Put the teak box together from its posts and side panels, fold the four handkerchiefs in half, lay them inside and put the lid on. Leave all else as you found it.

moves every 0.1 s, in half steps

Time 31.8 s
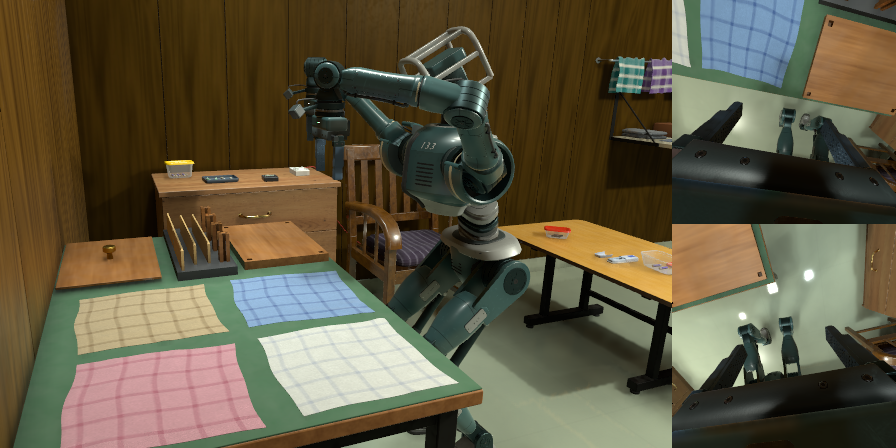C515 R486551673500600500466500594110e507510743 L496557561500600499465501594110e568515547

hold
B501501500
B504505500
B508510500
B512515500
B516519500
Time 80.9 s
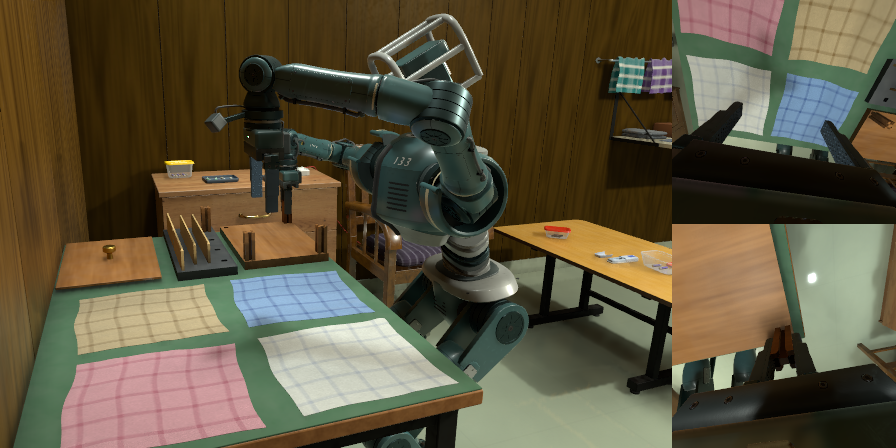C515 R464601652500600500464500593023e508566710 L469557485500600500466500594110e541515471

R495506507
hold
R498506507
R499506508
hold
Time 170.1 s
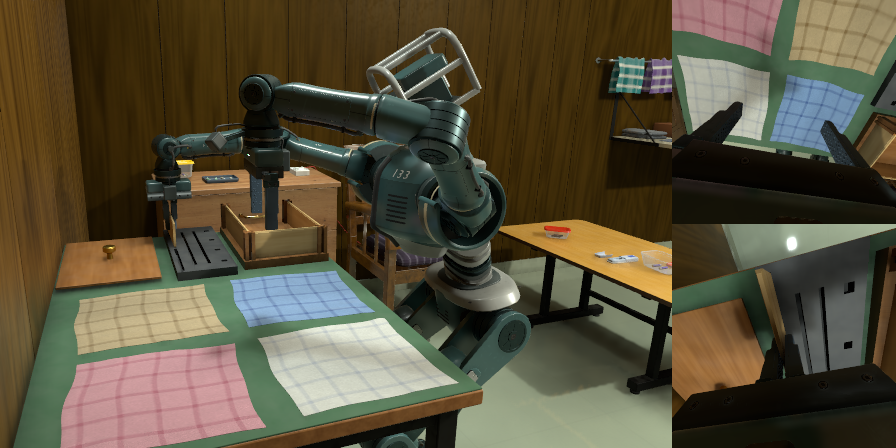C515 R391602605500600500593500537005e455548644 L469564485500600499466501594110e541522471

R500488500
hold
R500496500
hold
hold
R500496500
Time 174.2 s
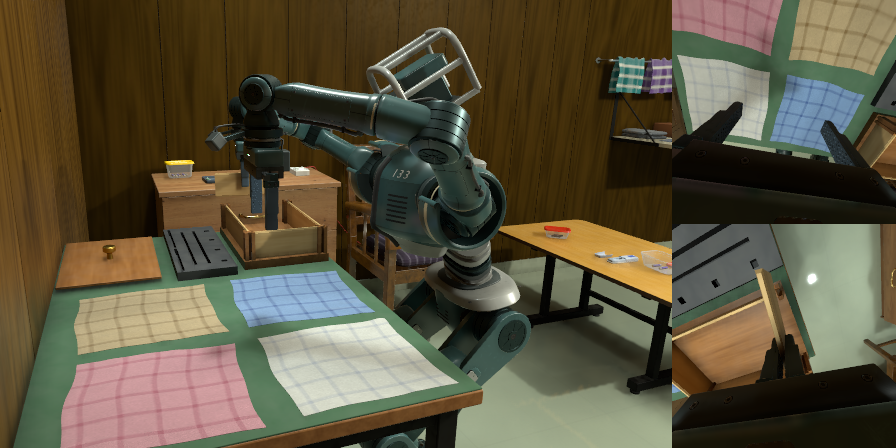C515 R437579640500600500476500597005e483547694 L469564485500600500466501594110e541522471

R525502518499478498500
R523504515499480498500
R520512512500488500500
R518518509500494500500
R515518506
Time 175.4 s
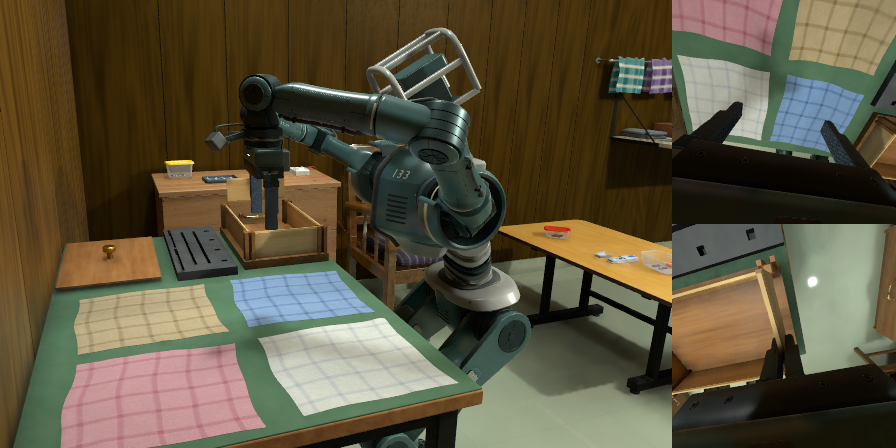C515 R443583644500600499464501593005e488553699 L469564485500600499466501594110e541522471

R501508502
R501510502
R501512502
R501510502
R500510500
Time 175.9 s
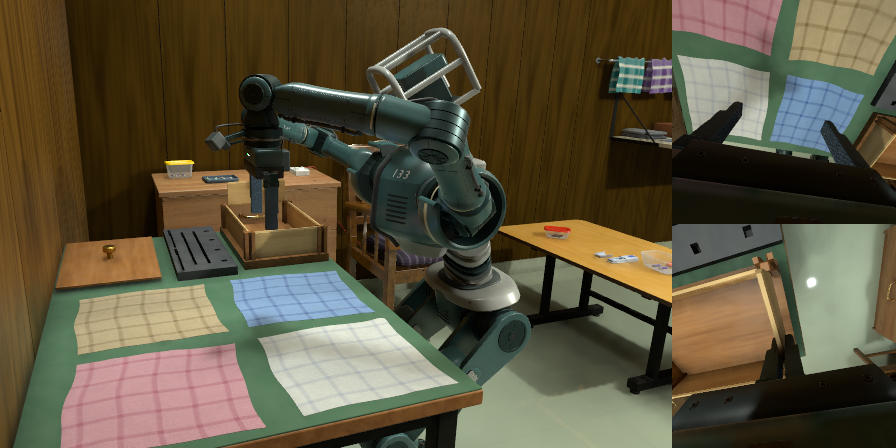C515 R443585644499600500464500593005e489554700 L469564485500600499466501594110e541522471

R500510500
R500512500
R500512500
R500510500
R500510500
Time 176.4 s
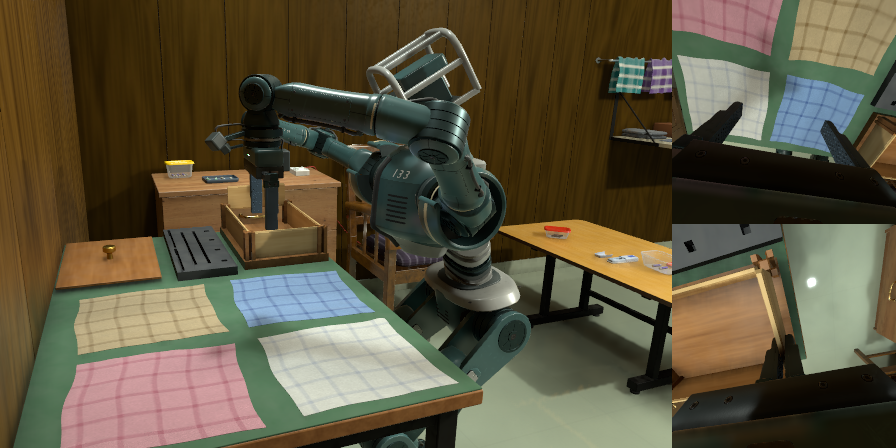C515 R443588644500600500464500593005e489555700 L469564485500600500466501594110e541522471

R500510500
R500510500
R500510500
R500512500
R500512500
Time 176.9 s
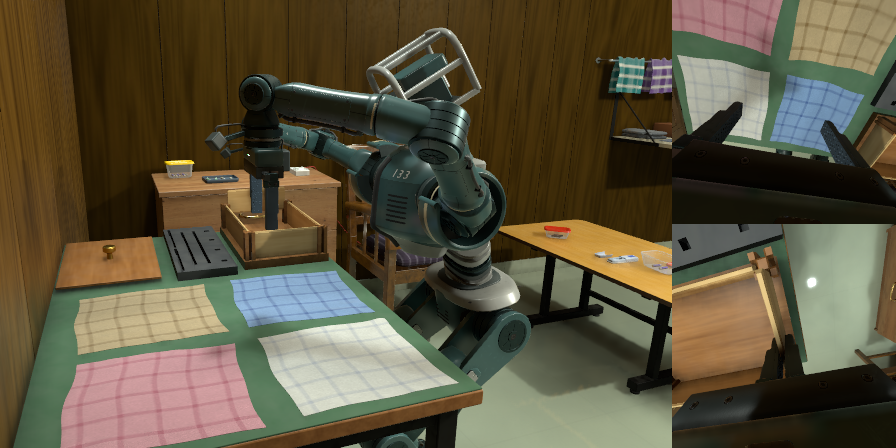C515 R443591644500600500464500593005e489556701 L469564485500600499466501594110e541522471

R500510500
R500510500
R500510500
R500510500
R500510500
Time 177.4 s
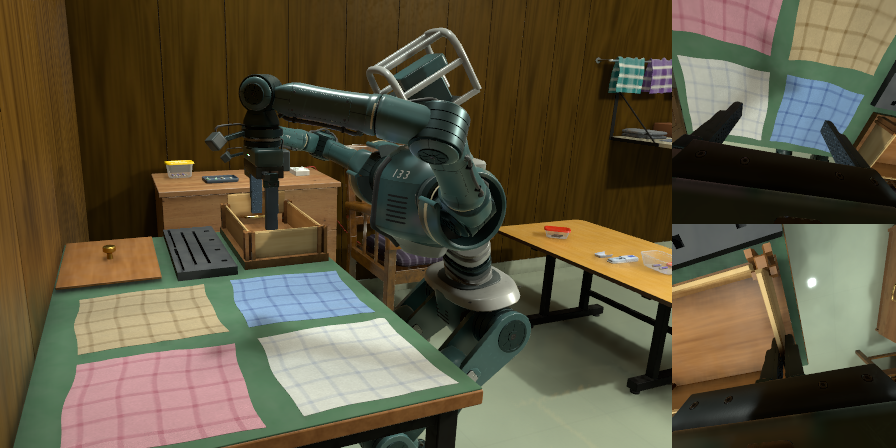C515 R443594644499600500464500593005e490557701 L469564485500600499466501594110e541522471

R501512502
R501512502
R500510500
R498510501501500502500
R498510501
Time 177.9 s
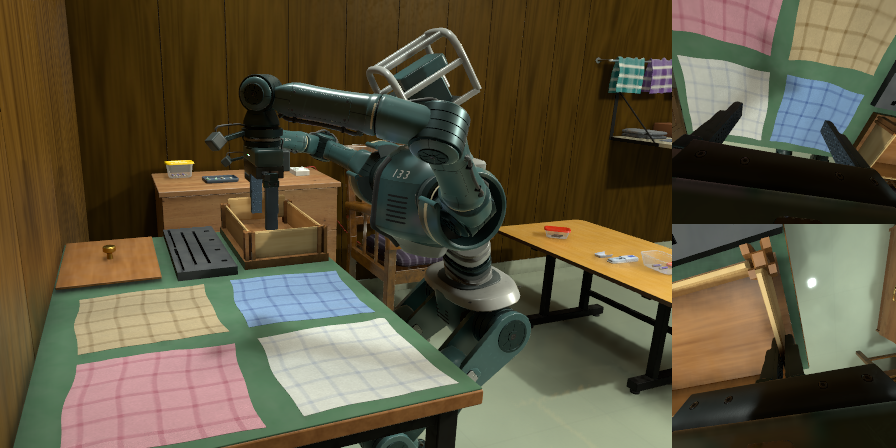C515 R443597644499600500464500593005e490558702 L469564485500600500466501594110e541522471

R500510500
R500512500
R500512500
R501512502
R500510503
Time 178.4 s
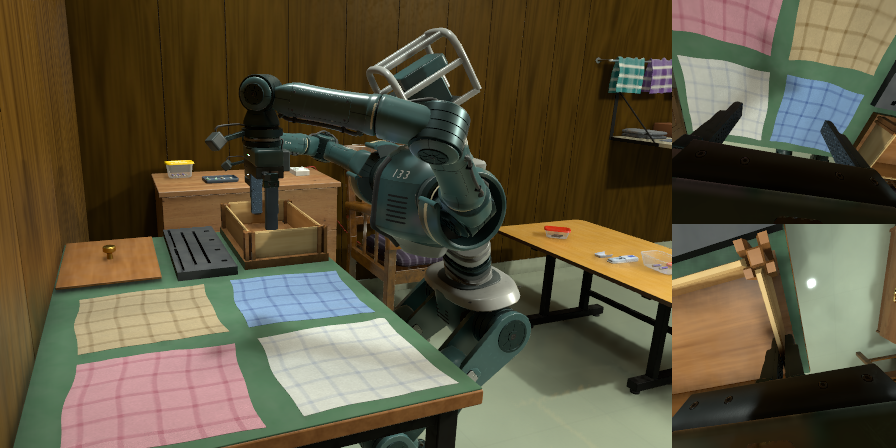C515 R443600644499600500463500593005e491559702 L469564485500600500466501594110e541522471

R498510501
R498512501
R500512500
R501514502
R498500501500500500500
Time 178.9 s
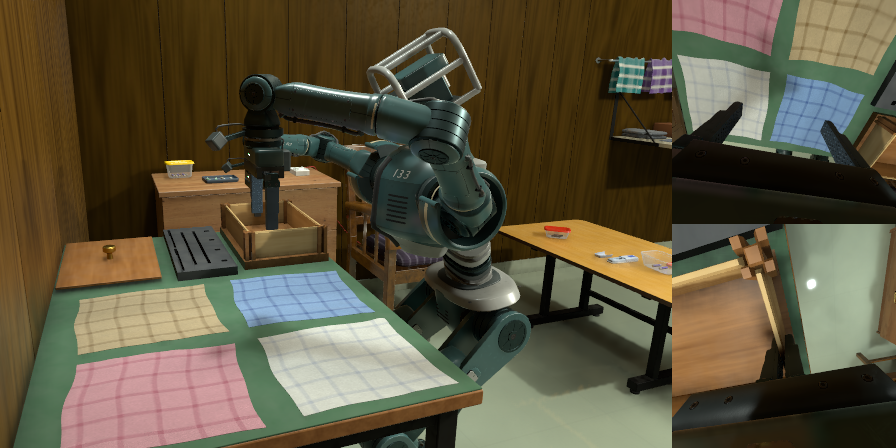C515 R443602644498600500463499593005e491559702 L469564485500600500466500594110e541522471

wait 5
R501504502502500499500
R501506502
R501508502
R501510502
hold
hold
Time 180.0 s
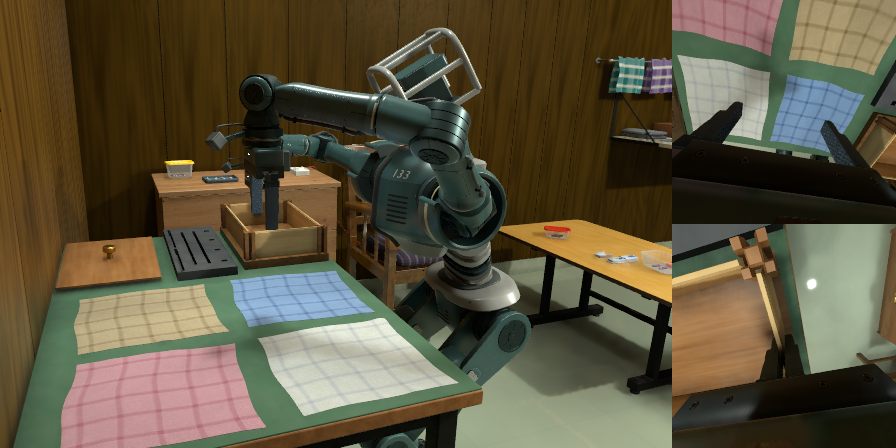C515 R443602644499600500463500593005e491559702 L469564485500600500466500594110e541522471

R501506502502500499525
R501502502
hold
hold
R500498500
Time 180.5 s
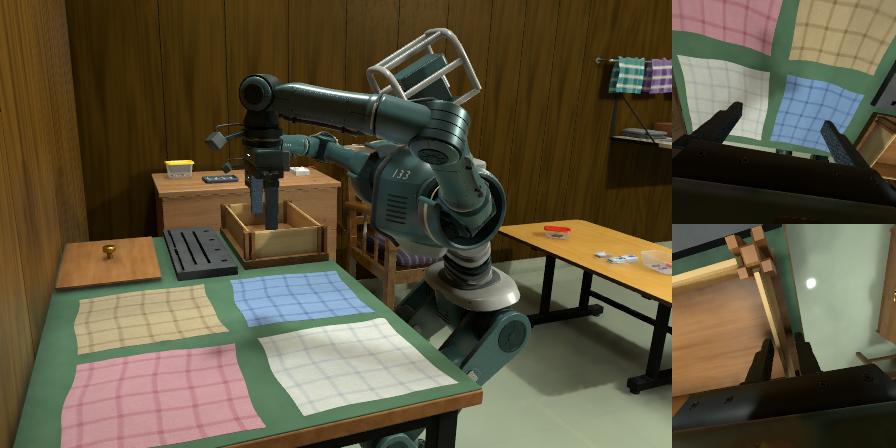C515 R443602644499600500463499593030e491559702 L469564485500600500466501594110e541522471

hold
hold
hold
R500492500
R500482500
R500468500
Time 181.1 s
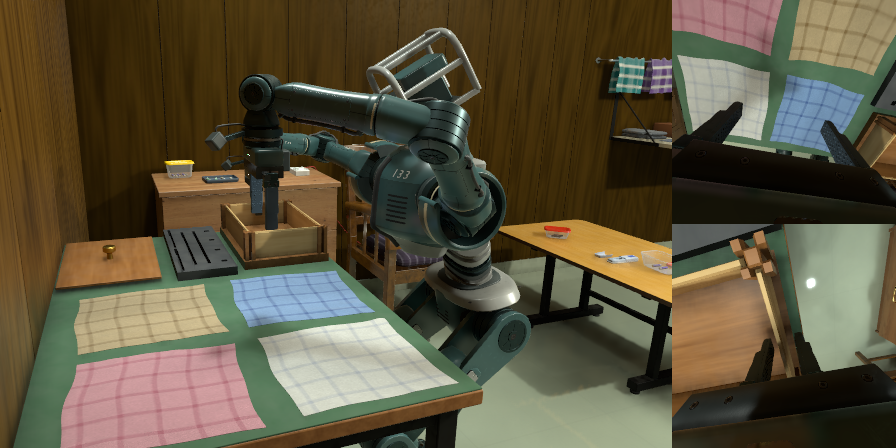C515 R443600644499600500463499593030e490559702 L469564485500600499466501594110e541522471

R499452498498500501503
R499434498
R501428494500504500500 L500502500500498500496
R507446477500512497500 L504506502500490500500
R513472459499520498500 L508510504500480500492
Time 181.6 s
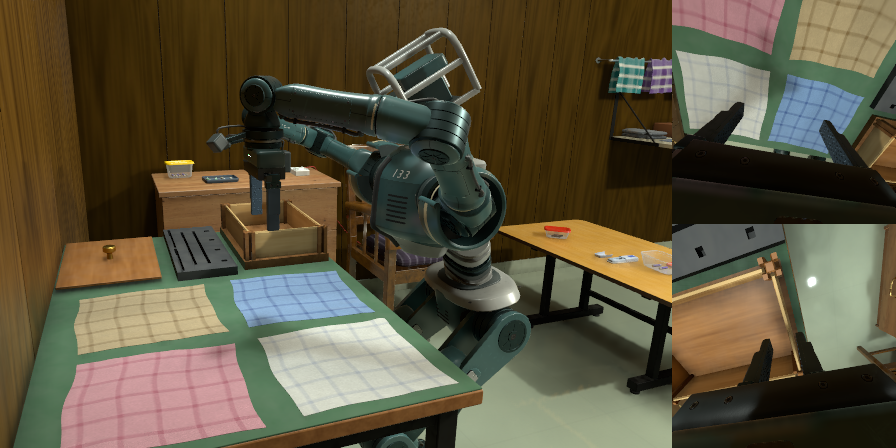C515 R444584641499600500469500595033e487554699 L469565486500600499461501592102e541522471

R516490446500526500500e481470480 L511512504500474500500
R519498441500530500503 L512514506500472500495
R519500438500532500500 L511514504500470500500
R518502436500532500500 L511514504500470500496
R518500436500532500500 L512514506500470500500
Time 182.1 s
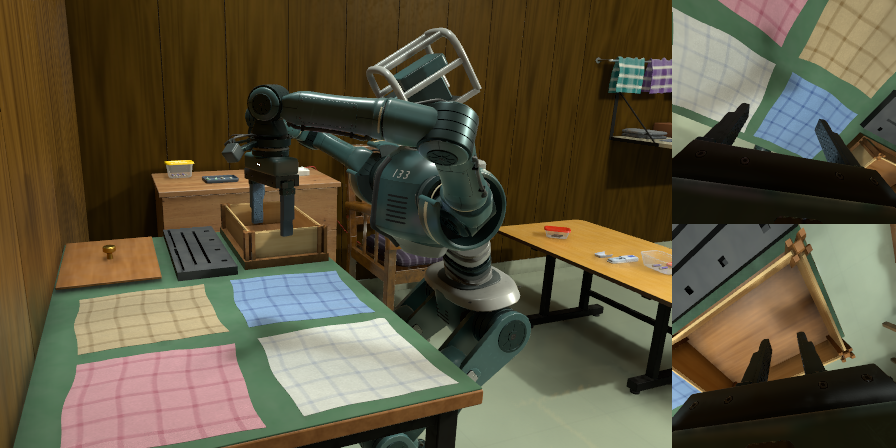C515 R449583625499600501497499600036e481547692 L472569487500600499438501578093e544522469

R519500438500532500500 L514514504500470500495
R519500438497530500500 L512514506502472499500e512494498
R519502438497530500500 L511514504502472499495
R518500439500532500503 L511514504500470500500
R516500438500532500500e478468454 L512514506500470500496
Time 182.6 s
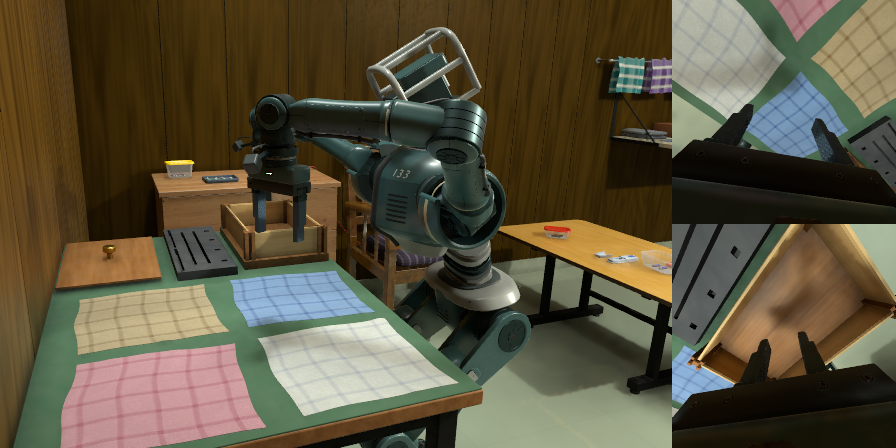C515 R455584608499600501526500597039e474540682 L476572489500600500418500558079e547521468

R518500436500532500500e482466453 L512514506500472500500e509508492
R518500439500532500500e484468451 L511514504500472500495
R519500438499530498500 L511514504500470500500e507512489
R519500438497530500500 L512514506500470500496e507516487
R519500438498532501500 L512514506500472500500e507512489
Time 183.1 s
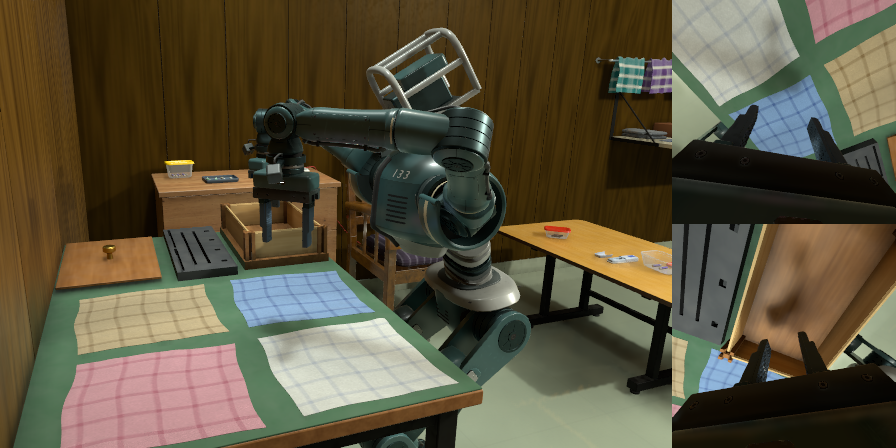C515 R460584591500600500553500585039e469531668 L479576490500600500406500534070e549524466

R518500439500532500503 L511514504500472500495
R518502436500532500500 L511514504500470500500
R519502438498530501500 L512514506500470500495
R519500438497530500500 L512514506500470500500e508510491
R518500439499532498500 L512514506500472500496
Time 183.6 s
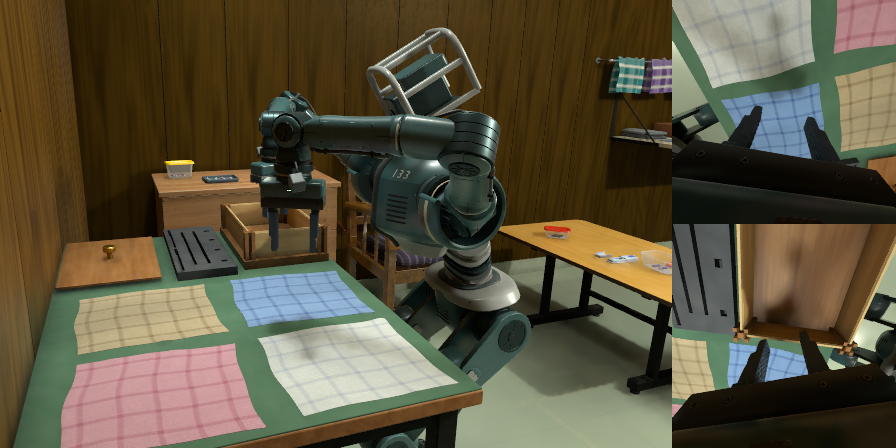C515 R465584575500600500575500566042e467525652 L482580491500600500400500506056e551526464

R516500438500532500500 L511514504502472499500
R519500438500532500500 L511514504500470500495e506516488
R519500438498530501500 L512514506500470500500
R519502438498530501500e512482439 L512516506500472500496
R519504441499528498500e513486440 L511516504500472500500
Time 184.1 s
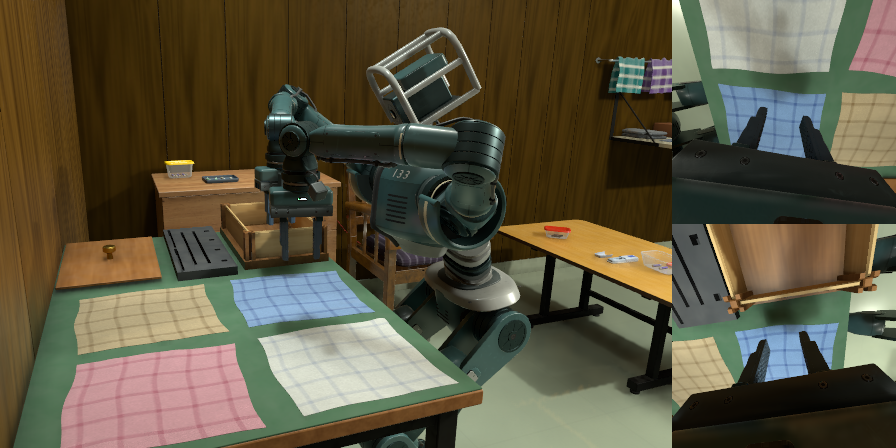C515 R471584558500600500591500541042e468520634 L485584493500600500402500479047e553528462

R516512446499526498500 L512524506500476500500
R509538464498518501500 L510546510500484500500
R505564481 L511568514e493534482
R502578490500502500500 L510580515500498500500
R502580493 L510580515500500500497
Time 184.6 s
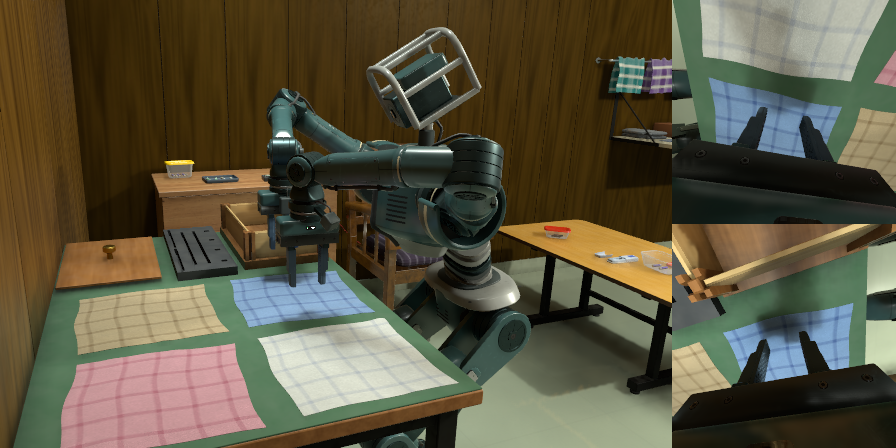C515 R473598551500600500595500530042e467523624 L488600496500600500405500469045e552534459

R503570495 L510570512
R502554496 L509556511
R500536497 L505538506
R500522500 L503522503
R500510500 L501510502
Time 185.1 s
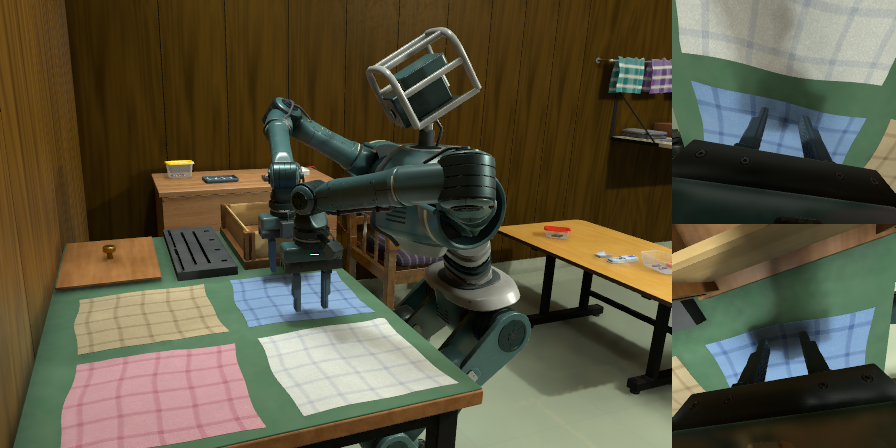C515 R473609550500600500595500530042e464529620 L489611498500600500405500470044e550539458

hold
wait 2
R500504500 L500502500
R503510500 L500508500
R503514500 L500510500
R500512500 L499510498
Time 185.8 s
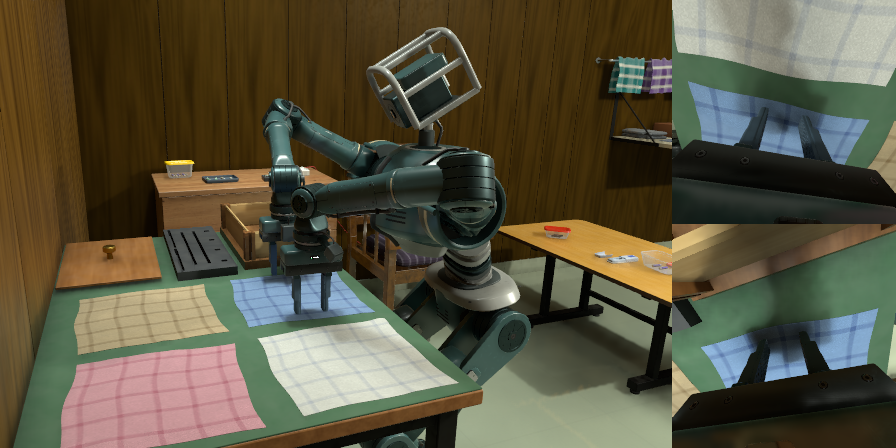C515 R473612550500600500595500531042e464529620 L489613498500600500405500469044e550539458

hold
R500502500
hold
hold
R500502500 L498502501
R500504500 L498504501
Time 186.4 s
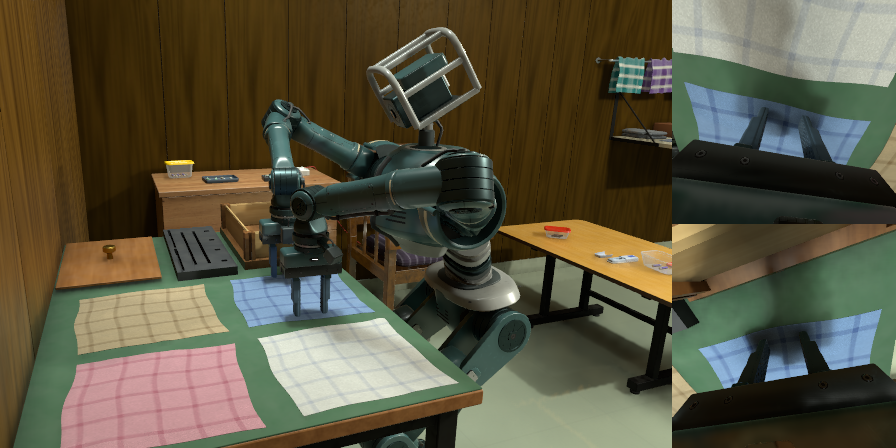C515 R473612550500600500595500531042e464530619 L489614498500600500405500470044e549539458

R500506500 L500506500
R500506500 L500506500
R500506500 L500506500
R500506500 L500506500
R500506500 L500506500
R500508500
hold
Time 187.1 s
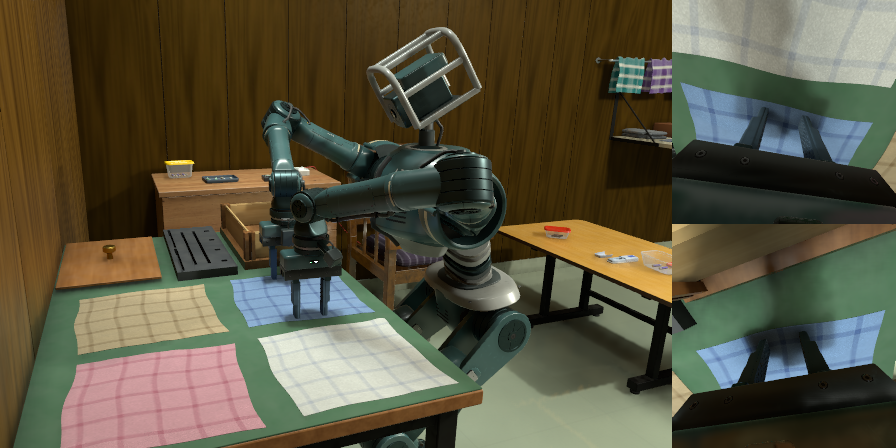C515 R473614550500600500595500530042e464531619 L489615498500600499405500469044e549540458

hold
R500506500
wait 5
R500506500500500500497 L500506500502500499495
hold
hold
L503506500
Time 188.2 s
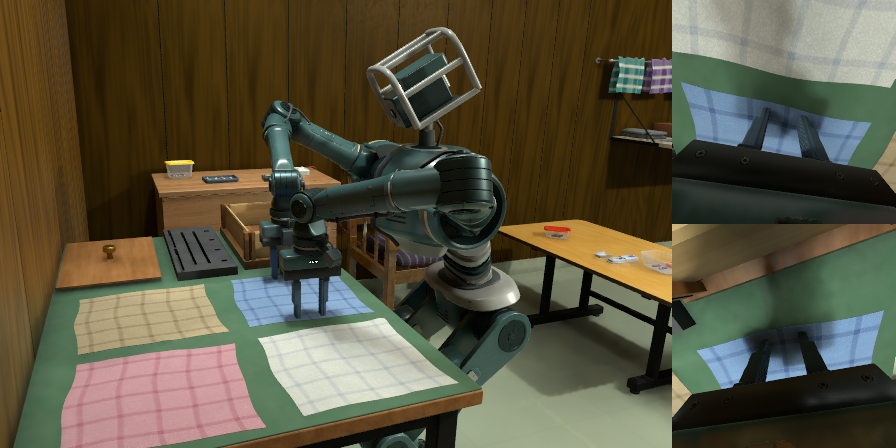C515 R473614550500600500595500530040e464531619 L489615498500600500405500469039e549540458

R498506501500500500495 L503506500500500500496
hold
hold
hold
R498506501500500500495 L500506500502500499496
hold
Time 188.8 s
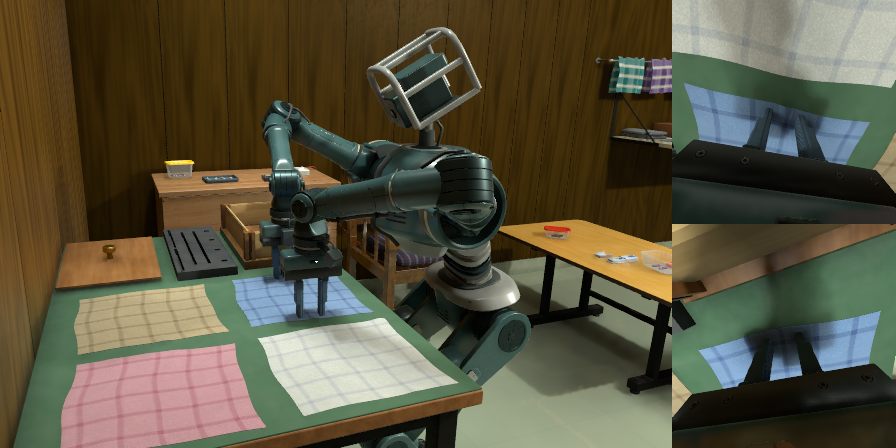C515 R473614550500600500595500530031e463531619 L489615498500600500405500469032e549540457

hold
hold
R498506501500500500496 L502508499500500500495
hold
L500506500
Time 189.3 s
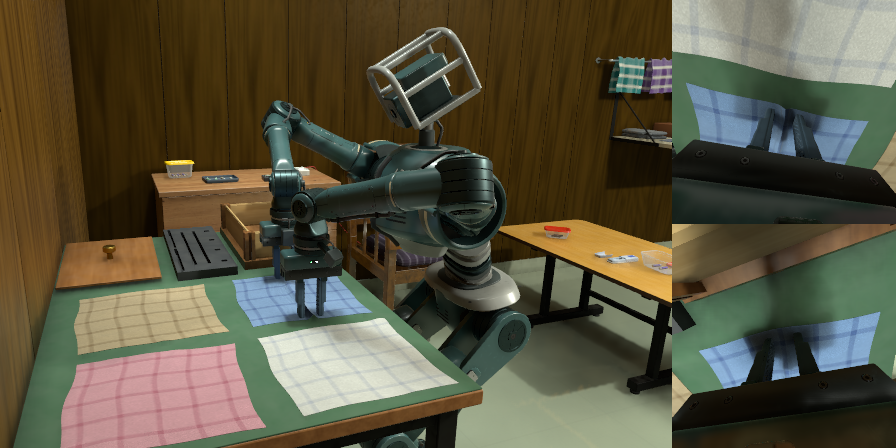C515 R473614550500600499595500530028e463531619 L489615498500600500405500469027e549540457

R497508500
R497508500500500500495 L500506500500500500496
R498506501
hold
hold
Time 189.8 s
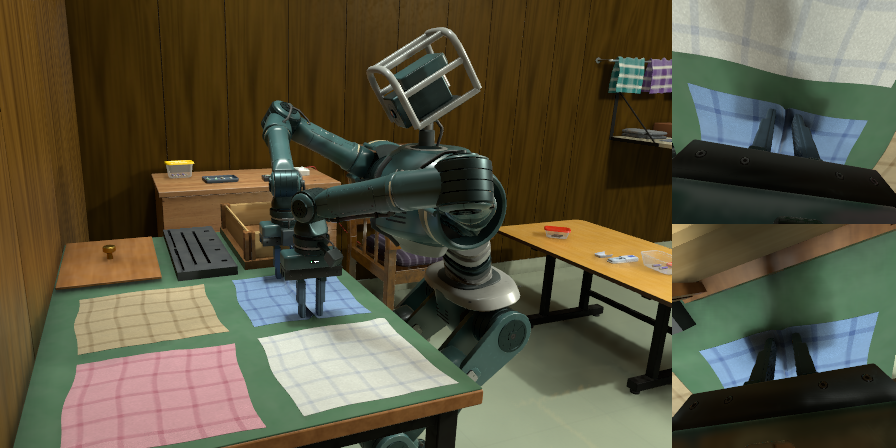C515 R473614550500600499595500530023e463531619 L489615498500600500405500469024e549540457

R498506501501500502496 L500506500502500499495
hold
R497508500
hold
R497506500500500500495 L502506499500500500496
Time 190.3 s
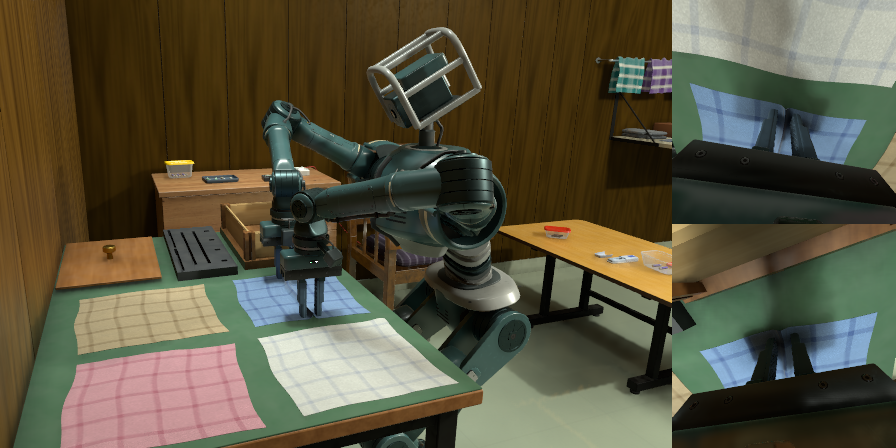C515 R474614550500600500595500530016e464531619 L489615498500600500405500469016e549540457

hold
hold
L499508498
R497506500500500500495 L499508498502500499495
hold
L502506499
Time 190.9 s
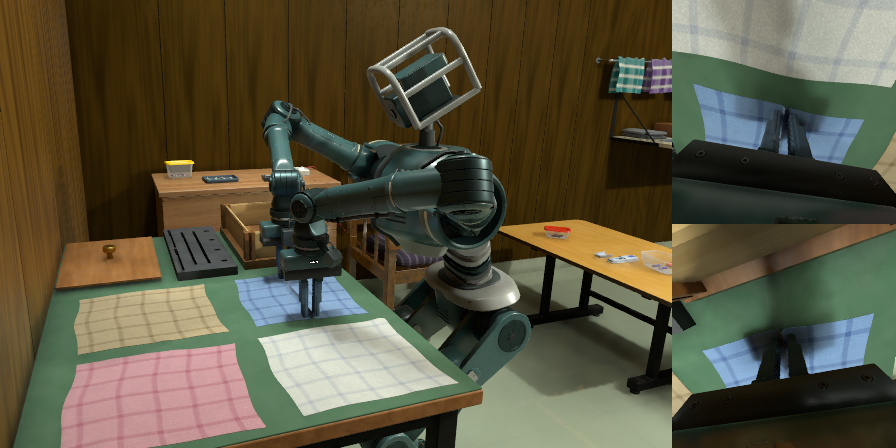C515 R473614550500600500595500530011e464531619 L489615498500600500405500469011e549540457

hold
R500508500500500500497 L502506499500500500497
hold
R498506501
hold
R497506500500500500497 L502508499499500498497
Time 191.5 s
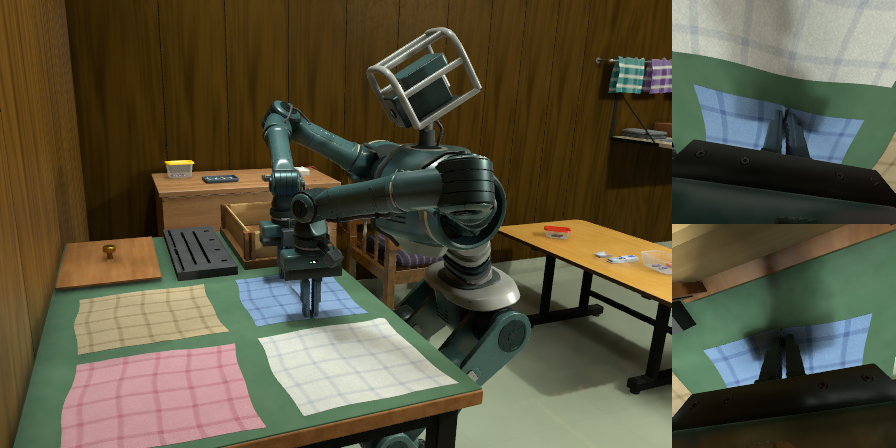C515 R473614550500600500595500530007e464531619 L489615498499600500405500469007e549540457

hold
R500508500500500500505 L500506500502500499505
hold
R498506501500498500495 L502506499500500500495
hold
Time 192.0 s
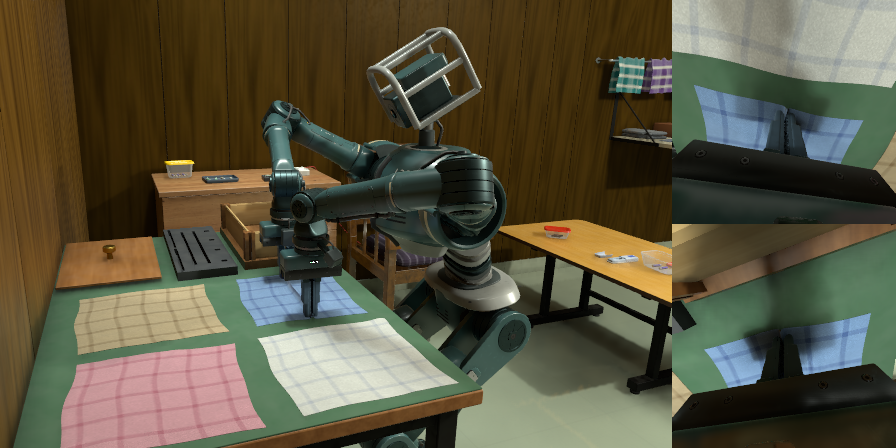C515 R473614550500600500595500531002e463531619 L489615498500600500405500469002e549540457

R500506500500500500500
hold
L500508500
R500508500
L500506500
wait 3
R500504500 L500504500
R500500500 L500500500e502512496
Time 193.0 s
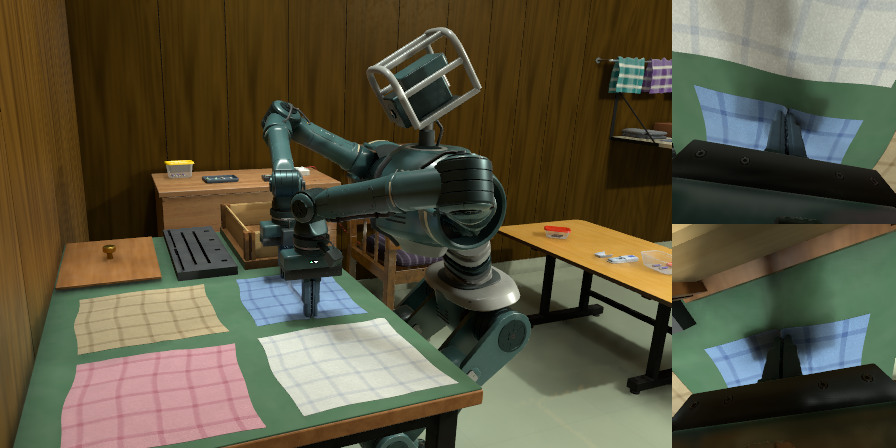C515 R473614550500600500595500531002e464531619 L489615498500600500405500469002e549540457

R500494500 L500492500e503514495
R500484500 L502484499e505508496
R498474501 L500474500
R497468500 L500470500
R499464498 L500466500
